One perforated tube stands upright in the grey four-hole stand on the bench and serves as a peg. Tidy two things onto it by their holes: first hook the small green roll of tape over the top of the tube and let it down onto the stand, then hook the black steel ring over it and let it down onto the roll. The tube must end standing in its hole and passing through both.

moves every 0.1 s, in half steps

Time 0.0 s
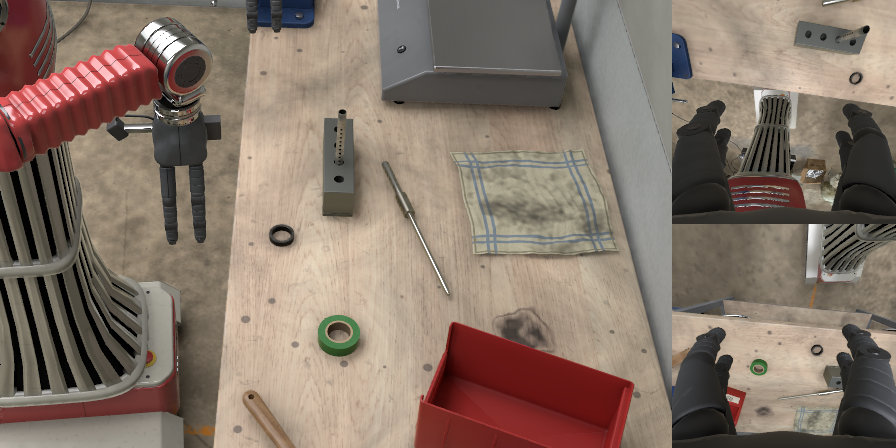C547 R460755498500600500488500599126t518426647i518574647m482574647r482426647e391701452 L481739590500600500512500401126t518574647i518426647m482426647r482574647e445692663

R498498500 L498498500
R506502498t500504500i500496500m500496500r500504500
R518510493500500498500t500507500i500493500m500493500r500507500
R538522487500500496500t500510500i500490500m500490500r500510500
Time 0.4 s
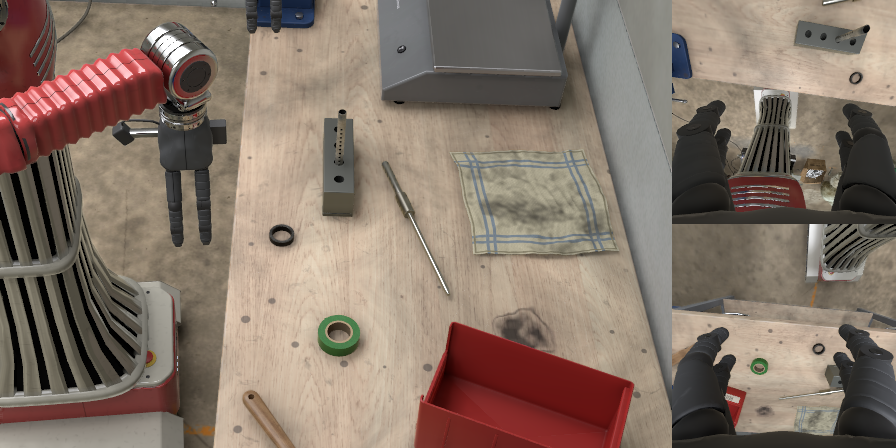C547 R462757497501600500488500599121t518431647i518568647m482568647r482432647e392701452 L481739590500600500512500401126t518574647i518426647m482426647r482574647e445692663

R559536482500500496500t500510500i500490500m500490500r500510500
R571544477500500496500t500509500i500490500m500490500r500510500
R577546475500500494500t500507500i500489500m500489500r500511500
R579548473502500492500t500505500i500489500m500489500r500511500
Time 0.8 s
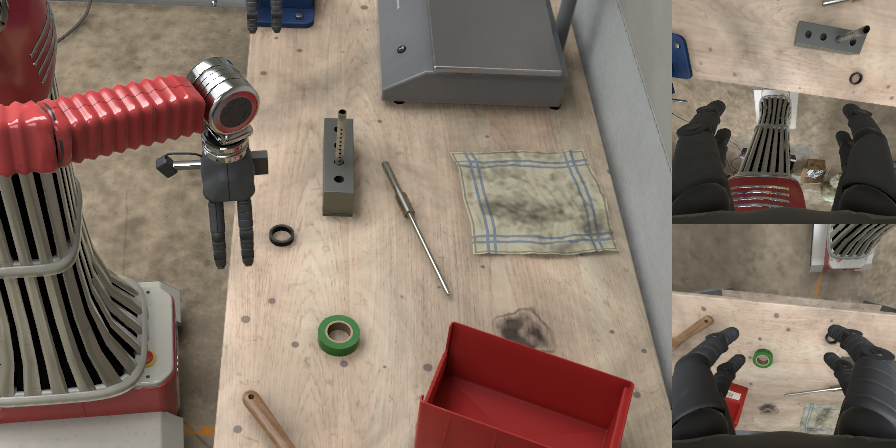C547 R476766492503600500488500599100t518442647i518557647m482557647r482443647e401697456 L481739590500600500512500401126t518574647i518426647m482426647r482574647e445692663

R579548473502500492500t500505500i500489500m500489500r500511500
R579548475500500492500t500506500i500490500m500490500r500510500
R577546475500500492500t500507500i500496500m500496500r500504500
R577548475500500492500t500508500i500496500m500496500r500504500
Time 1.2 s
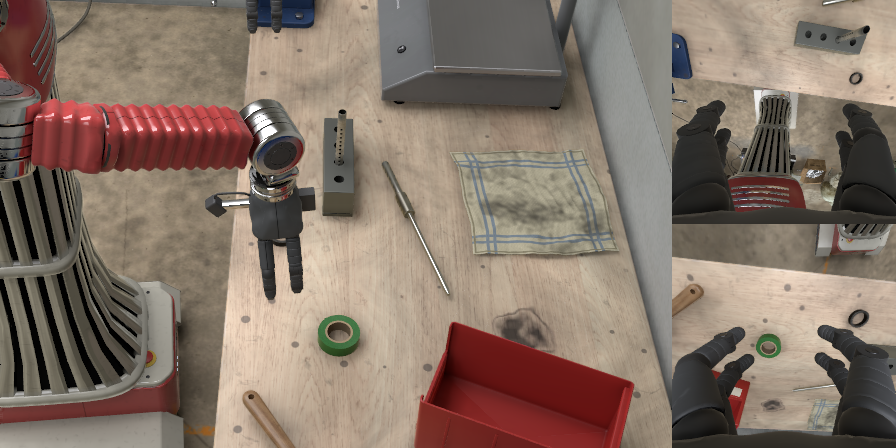C547 R493777487507600501488500599081t518449647i518546647m482546647r482454647e414694461 L481739590500600500512500401126t518574647i518426647m482426647r482574647e445692663

R577550473500500492500t500498500
R573556475502500492500t500506500i500484498m500484498r500516498
R569560478502500492500t500499500i500499500m500499500r500501500
R557562482500500492500t500504500i500502500m500502500r500498500
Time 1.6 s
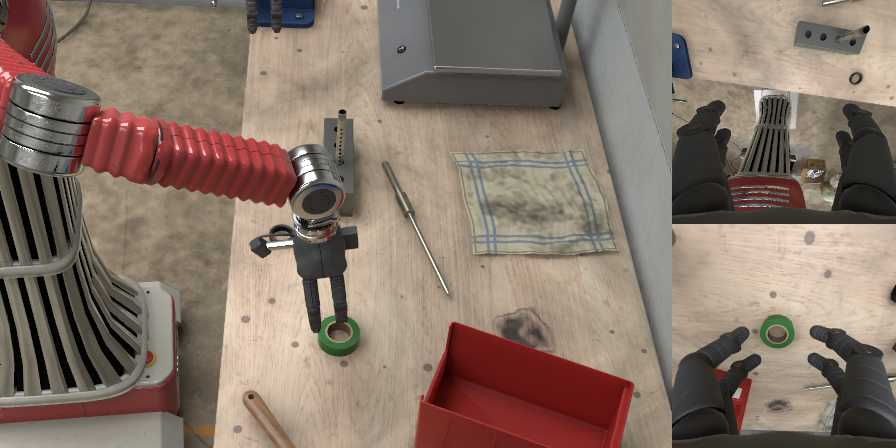C547 R510791481511599502488500599069t518453647i518538646m482538646r482462646e428698468 L481739590500600500512500401126t518574647i518426647m482426647r482574647e445692663

R539560485500500492500t500502499
R522550491
R508532496500502494500t500502500
R500516500
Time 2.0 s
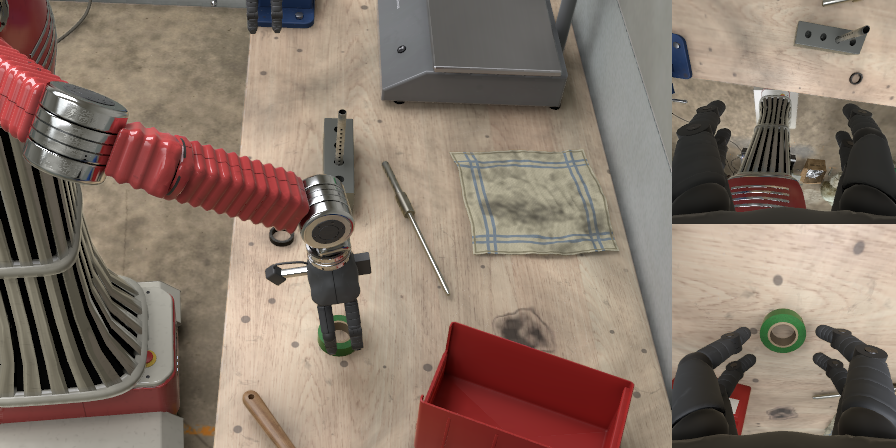C547 R515801480515599502488500599072t518456647i518544647m482544647r482456647e434704471 L481739590500600500512500401126t518574647i518426647m482426647r482574647e445692663

R496506500500500498500
R498502500
hold
hold
hold
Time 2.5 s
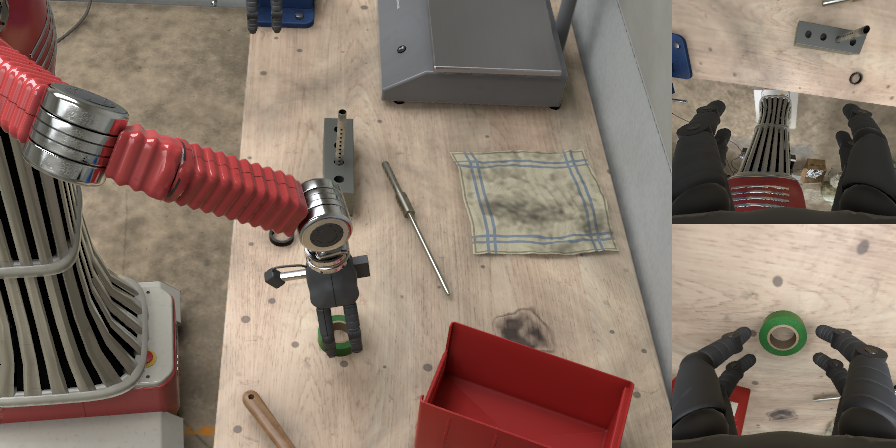C547 R515802480516599502488500599072t518456647i518544647m482544647r482456647e434704471 L481739590500600500512500401126t518574647i518426647m482426647r482574647e445692663

hold
hold
R498494500e496508494
R496494500e498504496
Re498500498
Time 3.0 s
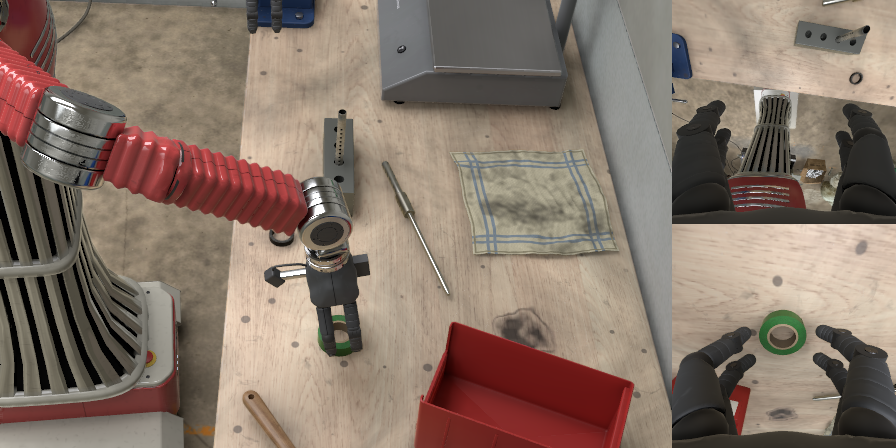C547 R515801480515599502488500599072t518456647i518544647m482544647r482456647e433705470 L481739590500600500512500401126t518574647i518426647m482426647r482574647e445692663

R498496500
hold
hold
R498506500t500503500i500496500m500496500r500504500
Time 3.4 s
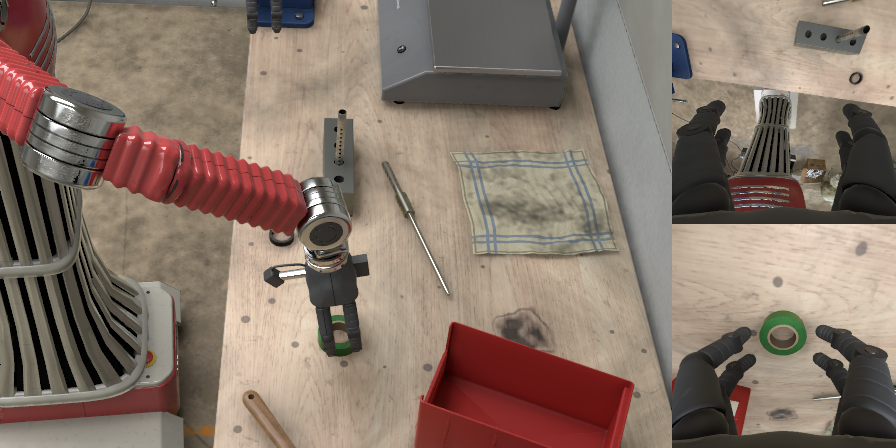C547 R515801480516599502488500599072t518456647i518544647m482544647r482456647e433705470 L481739590500600500512500401126t518574647i518426647m482426647r482574647e445692663

R498518500t500505500i500495500m500495500r500505500 L498496500
R500524500
R500520500t500505500i500495500m500495500r500505500
R498510500t500505500i500495500m500495500r500505500
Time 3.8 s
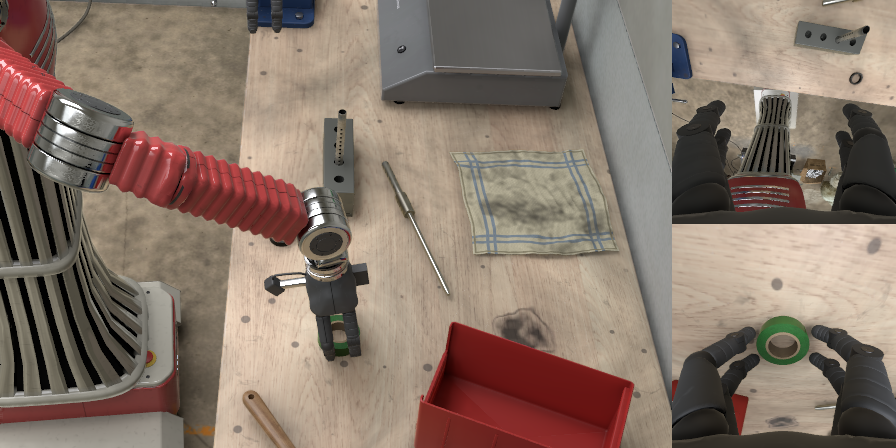C547 R515806480515599502488500599060t518462647i518538647m482538647r482462647e435707471 L481739590500600500512500401126t518574647i518426647m482426647r482574647e445692663

Rt500505500i500495500m500495500r500505500
Rt500505500i500495500m500495500r500505500
Rt500505500i500495500m500495500r500505500
Rt500506500i500495500m500495500r500505500
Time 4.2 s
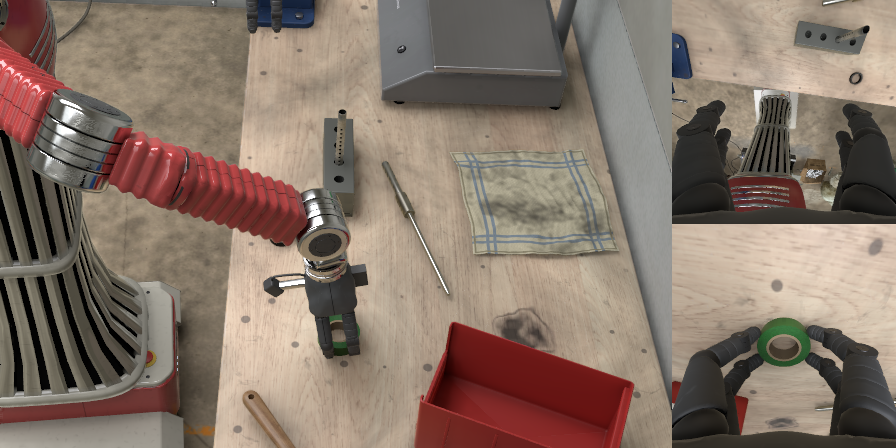C547 R515806480516599502488500599050t518467647i518533647m482533647r482467647e435707471 L481739590500600500512500401126t518574647i518426647m482426647r482574647e445692663

Rt500501500i500495500m500499500r500505500
Rt500504499i500495499m500494499r500505499
Rt500509498i500487497m500486497r500513497
Rt500515496i500480494m500478494r500520494
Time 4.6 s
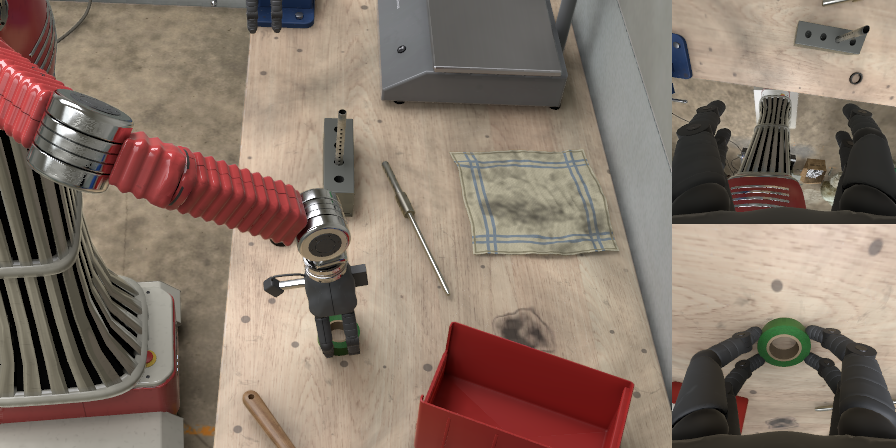C547 R515807480515599502488500599047t519469647i518531647m482532647r482468647e435707471 L481739590500600500512500401126t518574647i518426647m482426647r482574647e445692663

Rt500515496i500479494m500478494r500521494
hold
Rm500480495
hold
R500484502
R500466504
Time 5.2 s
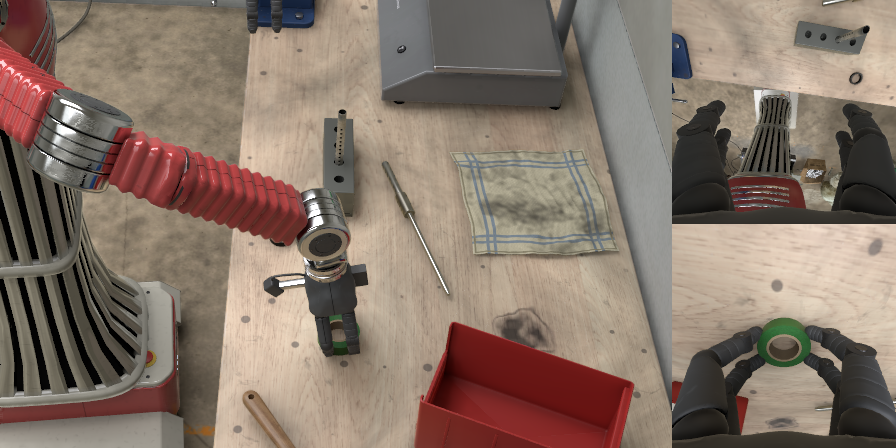C547 R515806480515599502488500599045t519470646i518531646m482531646r482469646e434706471 L481739590500600500512500401126t518574647i518426647m482426647r482574647e445692663

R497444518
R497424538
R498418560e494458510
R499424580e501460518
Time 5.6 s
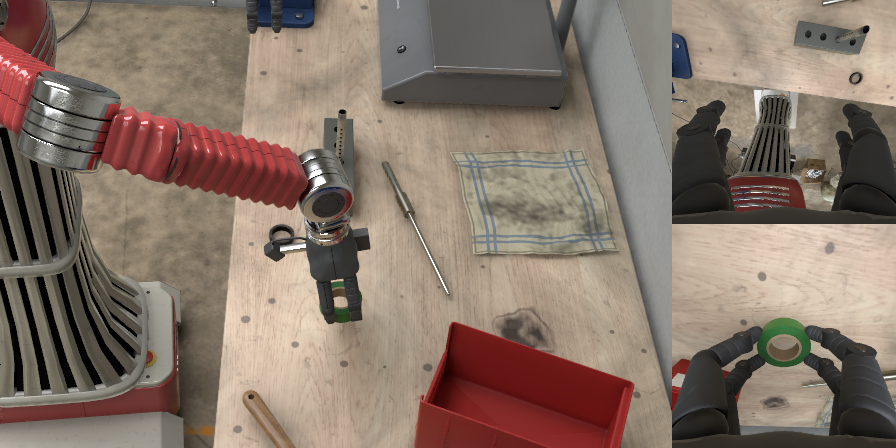C547 R515792488516599502488500599045t519470646i518531646m482531646r482469646e432699471 L481738590500600500512500401126t518574647i518426647m482426647r482574647e445692663

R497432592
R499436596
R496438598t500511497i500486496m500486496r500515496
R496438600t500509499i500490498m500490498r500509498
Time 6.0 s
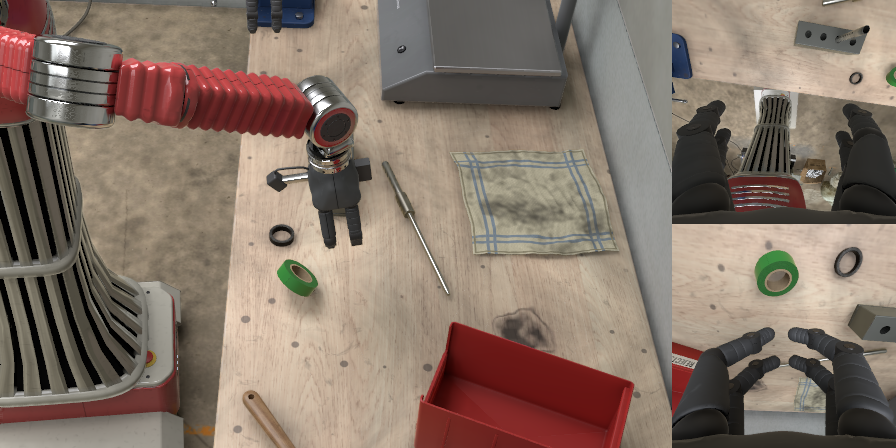C547 R515780505516599502488500599014t519483643i518512641m482513642r482487641e434689479 L481739590500600500512500401126t518574647i518426647m482426647r482574647e445692663

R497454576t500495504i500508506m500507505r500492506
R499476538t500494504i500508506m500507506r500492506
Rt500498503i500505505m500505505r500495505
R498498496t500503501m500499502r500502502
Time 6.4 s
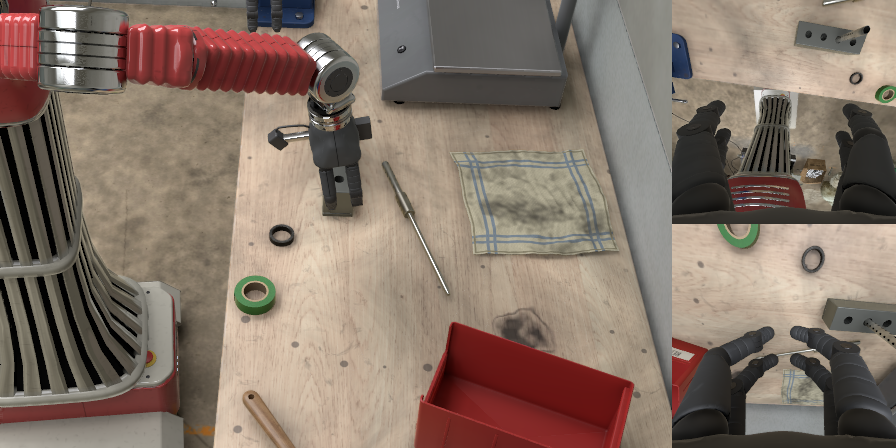C547 R514773518516599502488500599017t519483646i518515646m482515646r482485646e436684483 L481739590500600500512500401126t518574647i518426647m482426647r482574647e445692663

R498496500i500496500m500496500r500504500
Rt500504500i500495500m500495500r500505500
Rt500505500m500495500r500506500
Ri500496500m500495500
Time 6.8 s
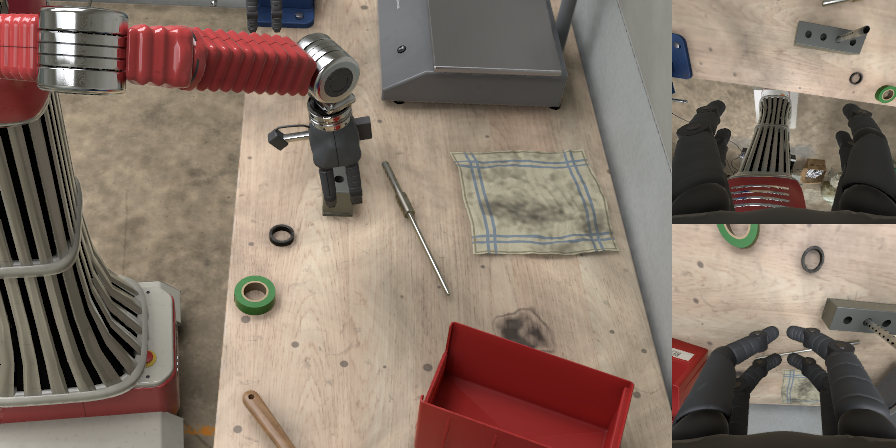C547 R514772518516599502488500599006t519488646i518510646m482510647r482490647e436684483 L481739590500600500512500401126t518574647i518426647m482426647r482574647e445692663

Rt500504500i500495500m500495500r500505500
Rt500504500m500495500r500504500
R492500496t500496500i500505500m500505500r500494500
R484506489t500492500i500510500m500510499r500490499
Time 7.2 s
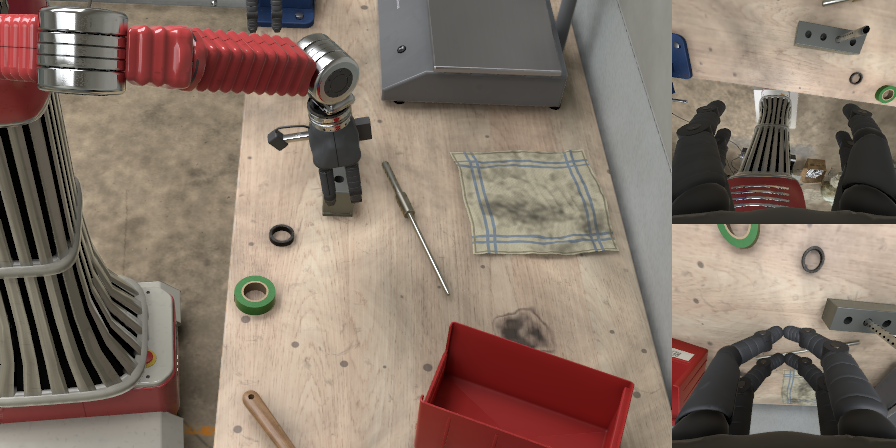C547 R514773518516599502488500599000t519492647i518507647m482507647r482492647e436684483 L481739590500600500512500401126t518574647i518426647m482426647r482574647e445692663

R469516481t500488500i500513500m500513499r500487499
R451526470t500488500i500513500m500513500r500487500
R437534462t500488500i500512500m500513500r500488500
R431538458t500489500i500512500m500512500r500488500
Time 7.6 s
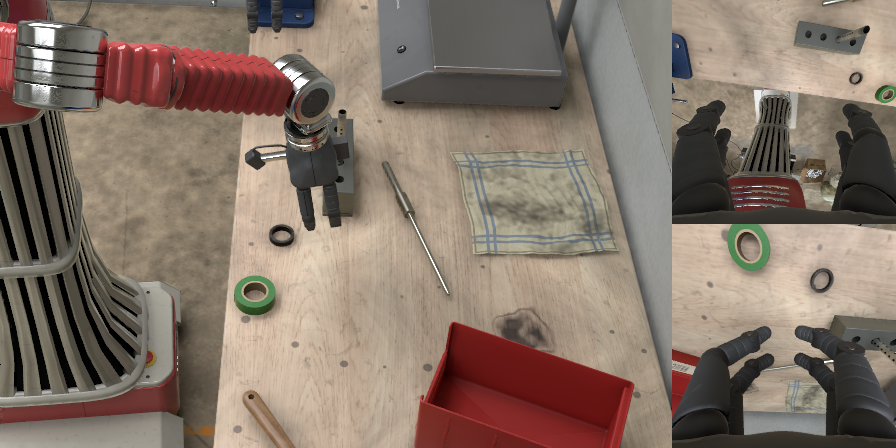C547 R505778512516599502488500599029t519477647i518522646m482522647r482478647e429685476 L481739590500600500512500401126t518574647i518426647m482426647r482574647e445692663

R431540458t500489500i500512500m500512500r500488500
R431542458t500489500i500512500m500512500r500488500e452528450
R435548460t500489500i500512500m500512500r500488500e452536450
R437554460t500489500i500512500m500512500r500488500e457536458
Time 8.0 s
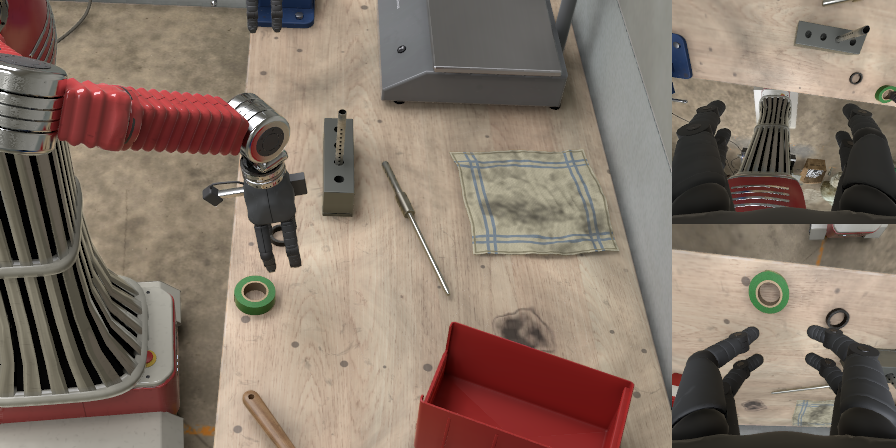C547 R491788503516599502488500599056t519463647i518536647m482536647r482464647e419691465 L481738590500600500512500401126t518574647i518426647m482426647r482574647e445692663

R449554468e469530471
R465548479t500496500
R478538487
R490526494
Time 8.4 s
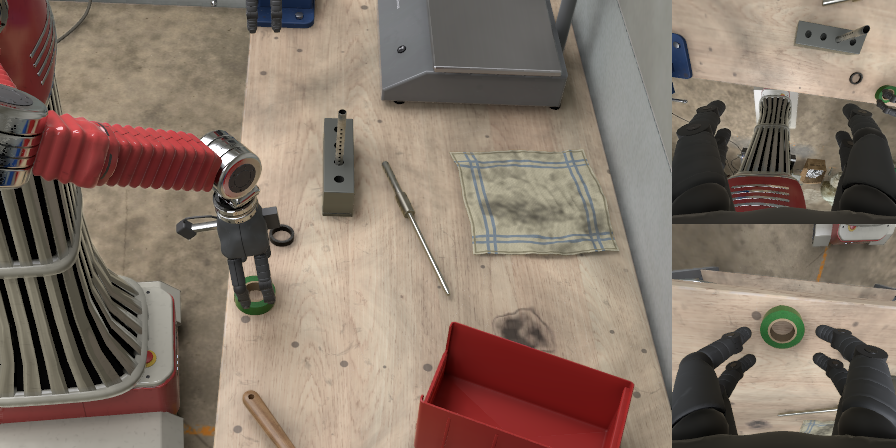C547 R483798498516599502488500599071t519456647i518544647m482543647r482456647e414697461 L481739590500600500512500401126t518574647i518426647m482426647r482574647e445692663

R496514498
R498506500
R500502500
hold
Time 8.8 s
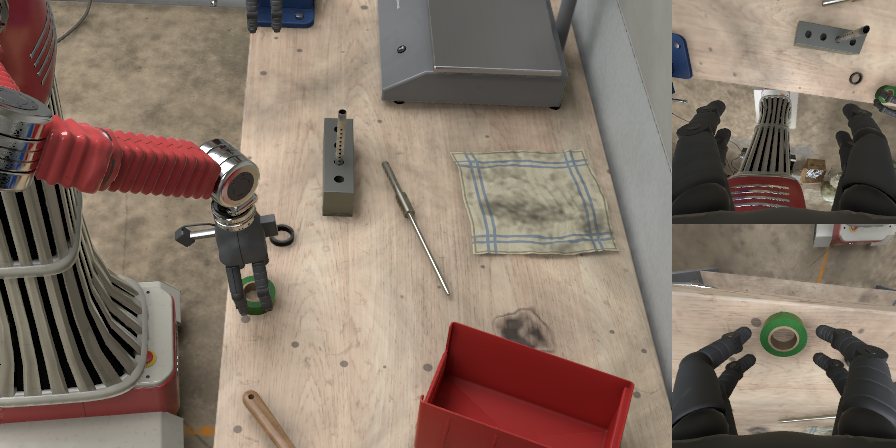C547 R483802497516599502488500599072t519456647i518544647m482544647r482456647e415697461 L481738590500600500512500401126t518574647i518426647m482426647r482574647e445692663

hold
hold
R498510500t500504500i500496500m500496500r500504500
R500522500t500505500i500495500m500495500r500505500
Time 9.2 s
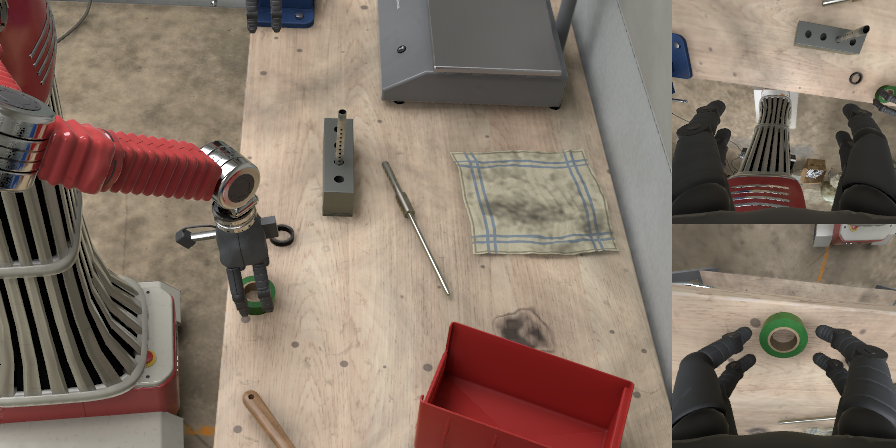C547 R483803498516599502488500599069t519458647i518543647m482542647r482457647e416698461 L481738590500600500512500401126t518574647i518426647m482426647r482574647e445692663

R500526500t500505500i500495500m500495500r500505500
R500518500t500505500i500495500m500495500r500505500
Rt500505500i500495500m500495500r500505500
R496500500t500505500i500495500m500495500r500505500
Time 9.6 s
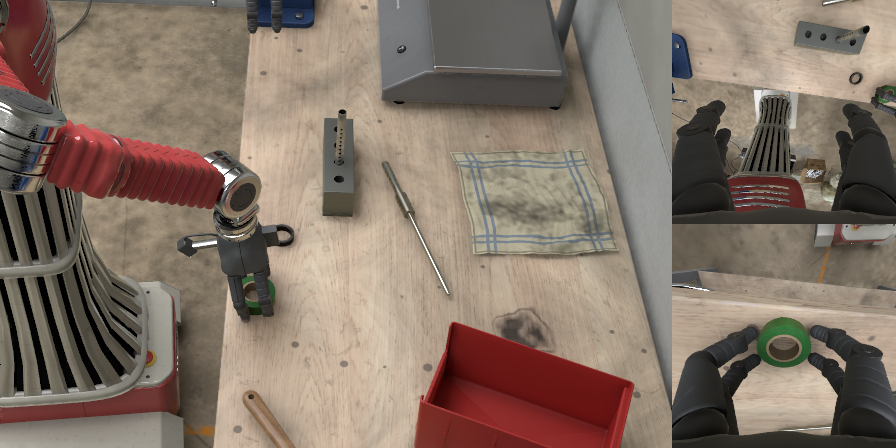C547 R483807498516599502488500599057t519464647i518537647m482537647r482463647e418699462 L481739590500600500512500401126t518574647i518426647m482426647r482574647e445692663

Rt500505500i500495500m500495500r500505500
Rt500505500i500495500m500495500r500505500
Rt500505500i500495500m500495500r500505500
Rt500500499i500495500m500499500r500505500
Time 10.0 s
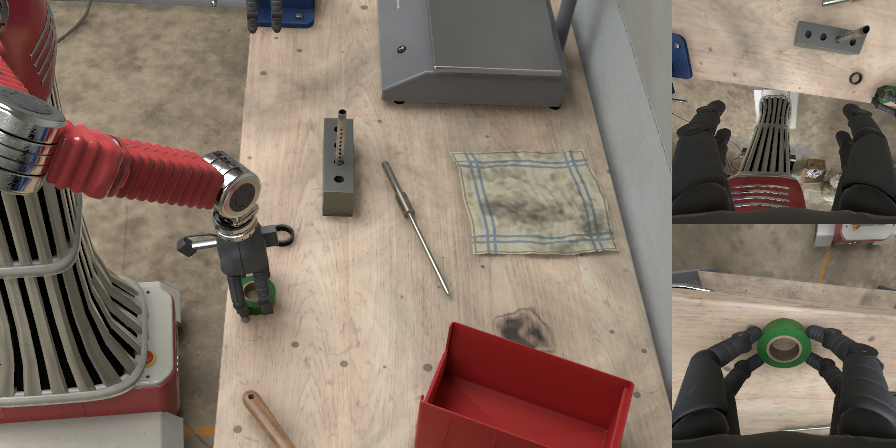C547 R483807498516599502488500599049t519468647i518533647m482533647r482467647e418699462 L481739590500600500512500401126t518574647i518426647m482426647r482574647e445692663

Rt500503499i500495499m500495499r500505499
Rt500509498i500487497m500487497r500512497
Rt500515497i500481495m500479495r500520495
Rt500515496i500480494m500479494r500521494
R500494500m500480495
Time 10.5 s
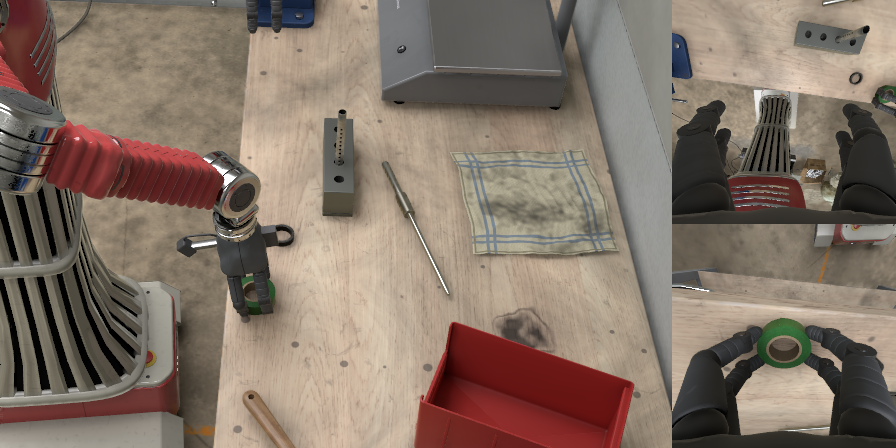C547 R483807498516599502488500599045t519470646i518531646m482531646r482469646e418699462 L481739590500600500512500401126t518574647i518426647m482426647r482574647e445692663

R504480504i500480495
R514464508
R527452525
R543444542
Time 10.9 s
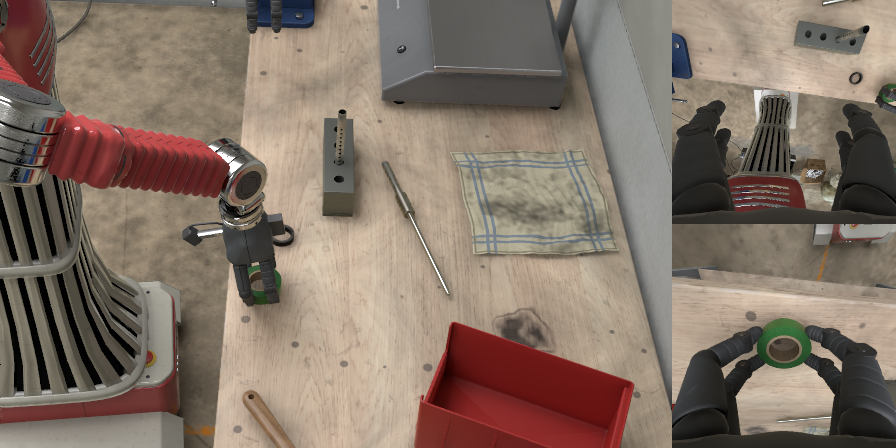C547 R485803499516599502488500599045t519470646i518531646m482531646r482469646e419696464 L481738590500600500512500401126t518574647i518426647m482426647r482574647e445692663

R548444554
R548444562
R542438568
R532434569
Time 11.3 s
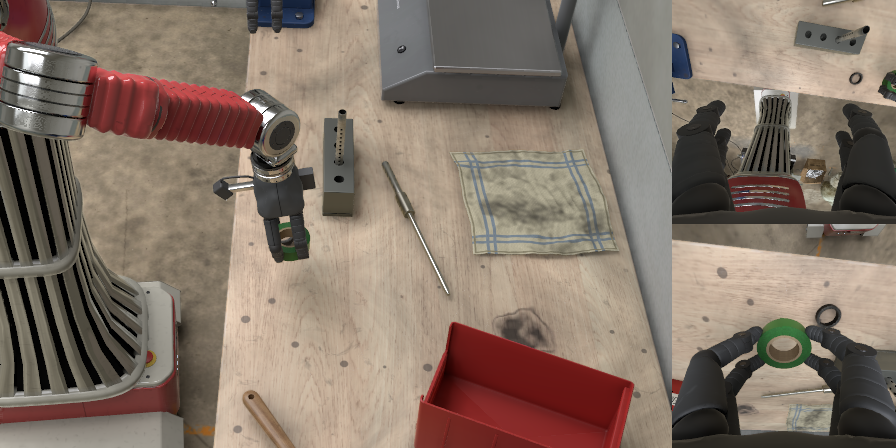C547 R496789513515599502488500599045t519470646i518531646m482531646r482469646e428688473 L481739590500600500512500401126t518574647i518426647m482426647r482574647e445692663

R525426573
R521424573
R521422573e520470543
R521424575e523486533
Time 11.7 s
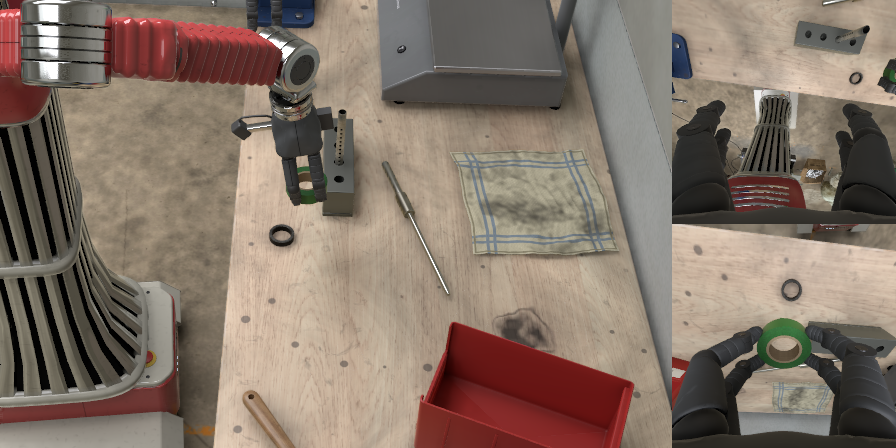C547 R502774529516599502488500599045t519470646i518531646m482531646r482469646e433680483 L481738590500600500512500401126t518574647i518426647m482426647r482574647e445692663

R523436575e529502529
R527444579e535504539
R531460581e542508548
R533472583e546512552
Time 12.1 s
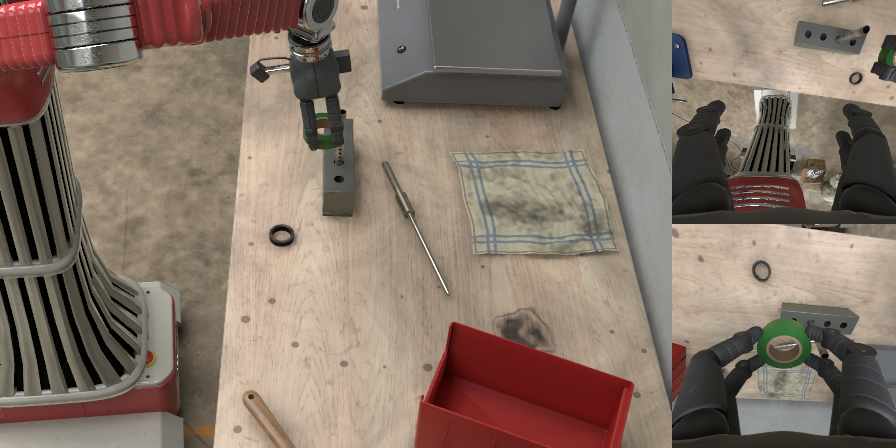C547 R508763545515599502488500599045t519470646i518531646m482531646r482469646e440681491 L481739590500600500512500401126t518574647i518426647m482426647r482574647e445692663

R529488573e542510554
R526498557e534514545
R517500539e525520525
R509500522e516520509
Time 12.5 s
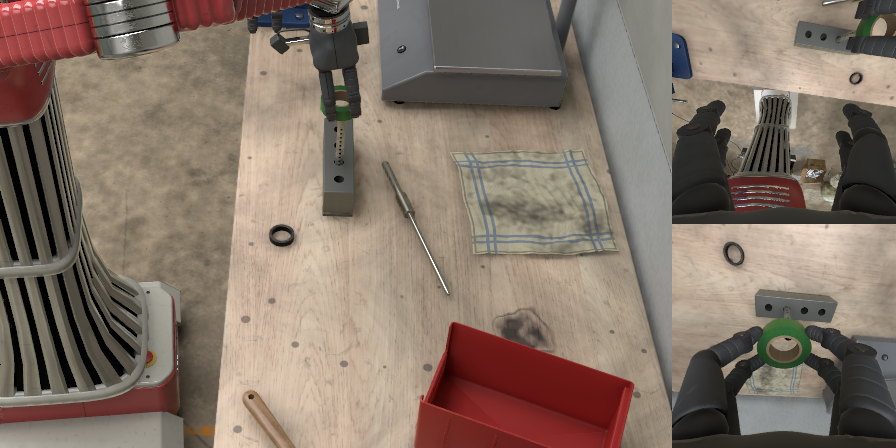C547 R513762558515599502488500599045t519470646i518531646m482531646r482469646e448684501 L481739591500600500512500401126t518574647i518426647m482426647r482574647e445692663

Re508512500
hold
hold
hold
hold
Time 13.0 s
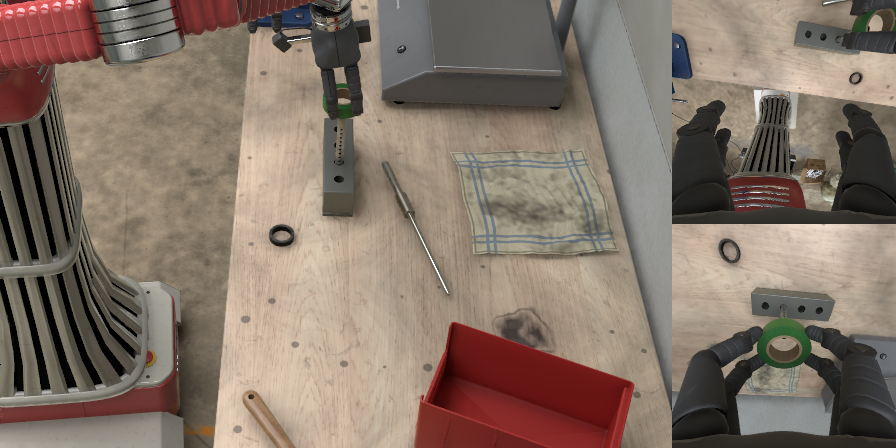C547 R514762559515599502488500599045t519470646i518531646m482531646r482469646e449685501 L481739590500600500512500401126t518574647i518426647m482426647r482574647e445692663

R500508500
R500522500
R498538500
R498548500
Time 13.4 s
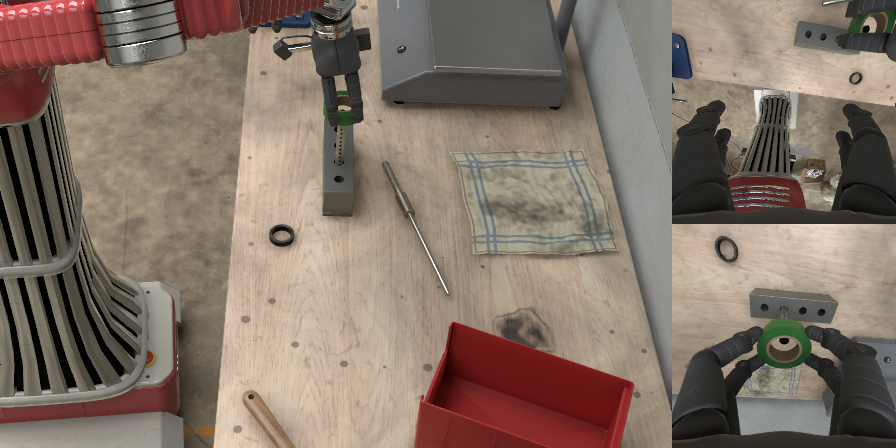C547 R514767559516599502488500599045t519470646i518531646m482531646r482469646e450687501 L481739590500600500512500401126t518574647i518426647m482426647r482574647e445692663

R498558500e516532501
R498566500e516536499
R496572500e518540501
R496568500e516538501
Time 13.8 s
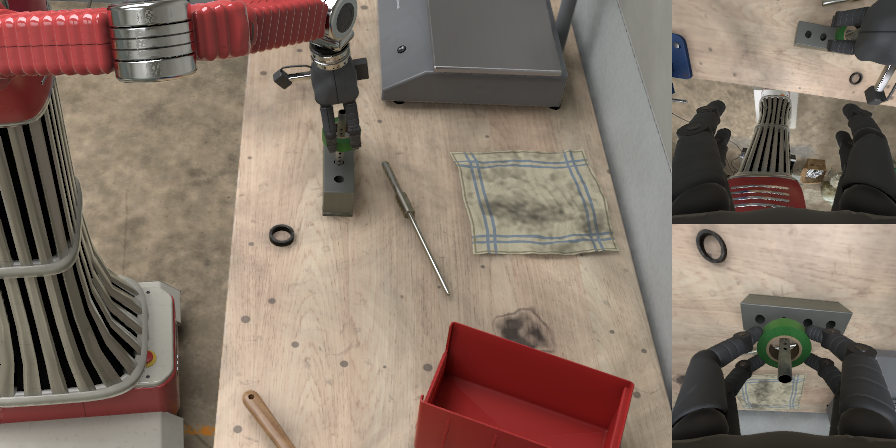C547 R515779559515599502488500599045t519470646i518531646m482531646r482469646e453694502 L481739590500600500512500401126t518574647i518426647m482426647r482574647e445692663

R496556500e512534498
R498538500e510526500
R498522500
R498512500
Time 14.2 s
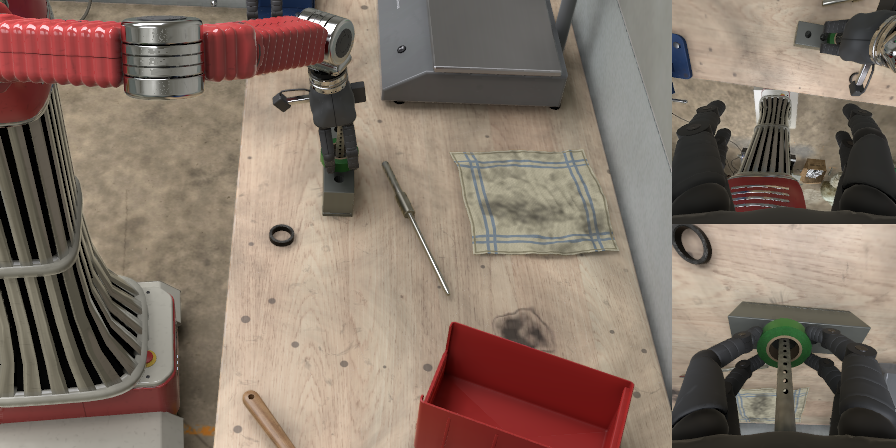C547 R514791559515599502488500599045t519470646i518531646m482531646r482469646e456700502 L481738590500600500512500401126t518574647i518426647m482426647r482574647e445692663

hold
hold
hold
Rt500507499i500490498m500490498r500510498
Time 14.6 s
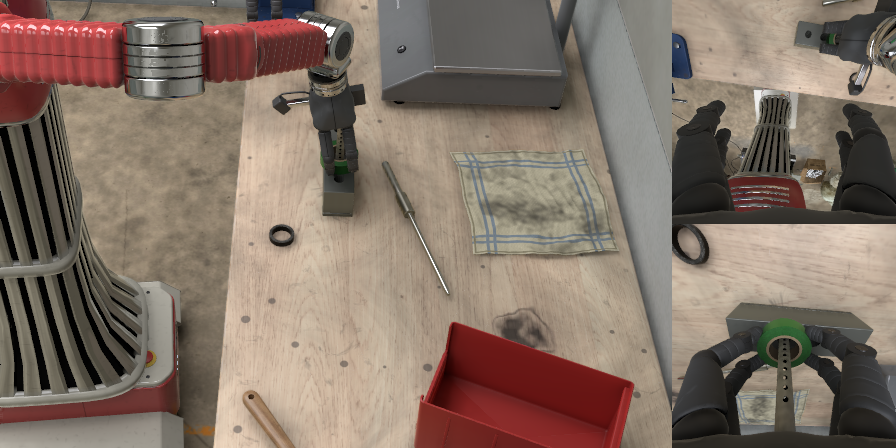C547 R514792559516599502488500599045t519470646i518531646m482531646r482469646e456700502 L481739590500600500512500401126t518574647i518426647m482426647r482574647e445692663

Rt500500501i500499500m500499500r500501500
Rt500499500i500501500m500501500r500499500
hold
Rt500500499i500501500m500501500r500499500
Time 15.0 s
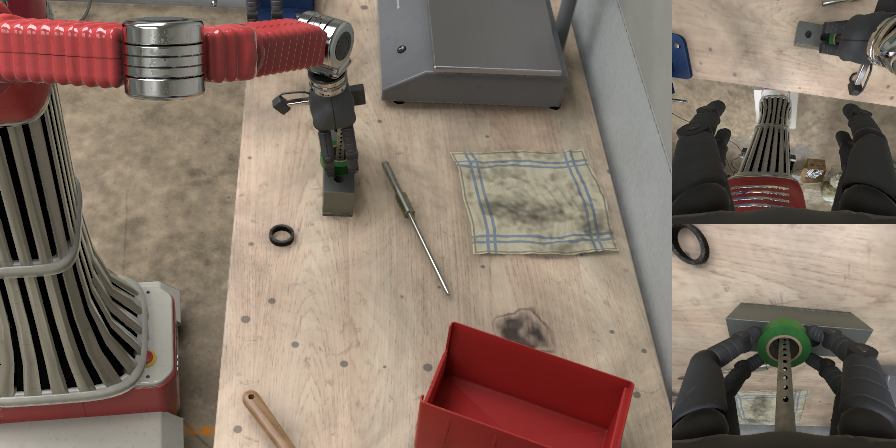C547 R514792559516599502488500599049t519468647i518533647m482533646r482467647e456700502 L481739590500600500512500401126t518574647i518426647m482426647r482574647e445692663

Rt500499500i500501500
R498498500t500495500i500505500m500505500r500495500
Rt500491500i500508500m500508500r500493500
Ri500506500m500507500
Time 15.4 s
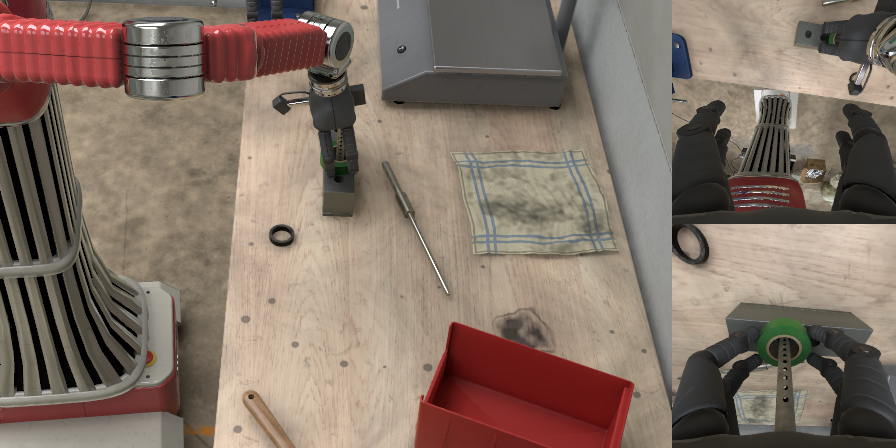C547 R514792560516599502488500599057t519463646i518537647m482537646r482464647e456700502 L481739590500600500512500401126t518574647i518426647m482426647r482574647e445692663

Rt499496500m500503500
hold
hold
Rt500501500
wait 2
R498482500
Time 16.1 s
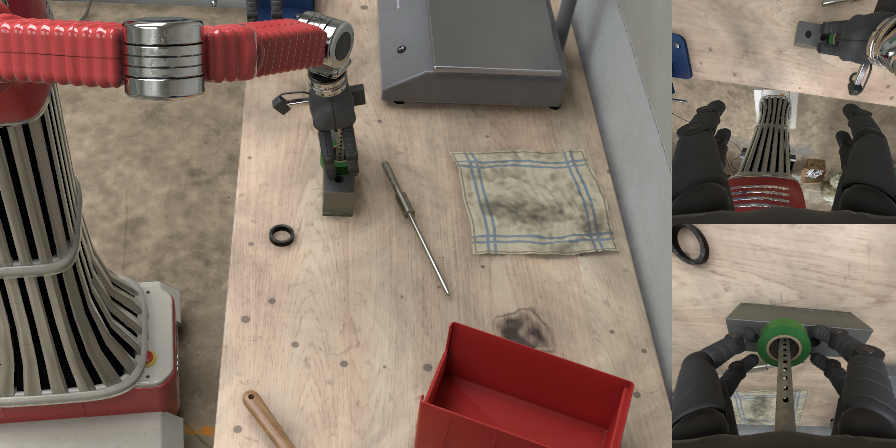C547 R514792559515599502488500599064t518460646i518540647m482540646r482460647e456700502 L481739590500600500512500401126t518574647i518426647m482426647r482574647e445692663

R498464500
R498438500
R498418498e484470491
R498400498e480466489
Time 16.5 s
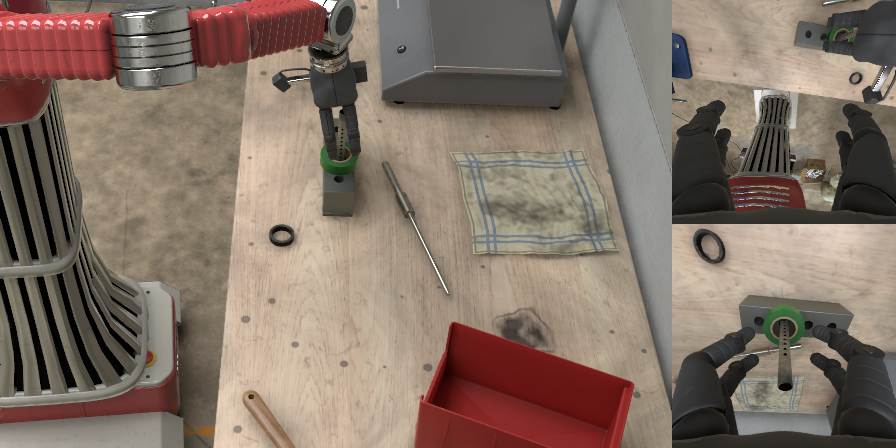C547 R514778559516599502488500599064t518460646i518540647m482540646r482460647e453695500 L481739590500600500512500401126t518574647i518426647m482426647r482574647e445692663

R494396494e476462487
R483406473e469464473
R468432451e460474453
R456474432e456494436
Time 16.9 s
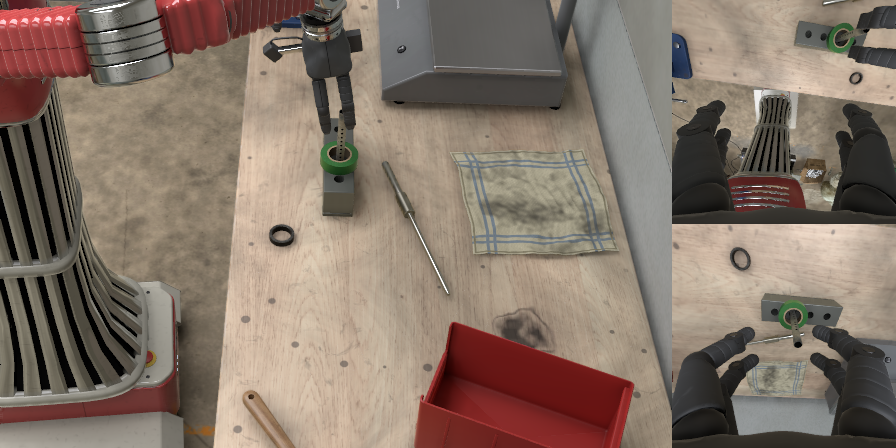C547 R511762554516599502488500599064t518460646i518540647m482540646r482460647e446688494 L481739591500600500512500401126t518574647i518426647m482426647r482574647e445692663

R451518424e455514426
R456554430e464528435
R464572441e474536447
R468584453e481526463
